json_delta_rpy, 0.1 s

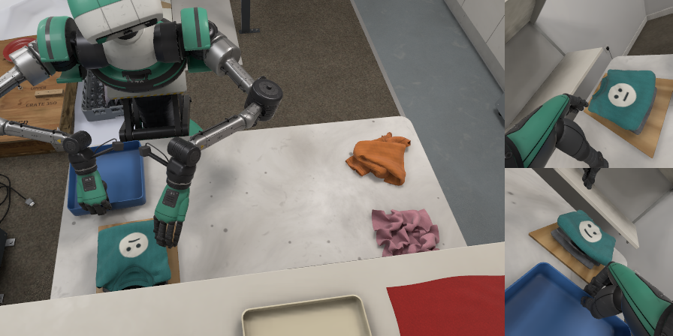R 519 -114 39, 1 0 -100, 99 12 1, 0, tips 16 38 124, 20 50 125, 4 50 125, -12 49 121, -28 48 109. L 651 94 156, 0 1 -100, -87 49 0, 96, tips 15 12 123, 21 -106 124, 4 -107 125, -12 -107 122, -28 -104 102. Base. Camera 1094 231 1093, -53 9 -85, 14 99 2

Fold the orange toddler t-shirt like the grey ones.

{"right": {"position": {"x": -0.7, "y": 2.7, "z": 0.0}, "rotation": {"roll": 0.0, "pitch": 0.0, "yaw": -0.9}}}
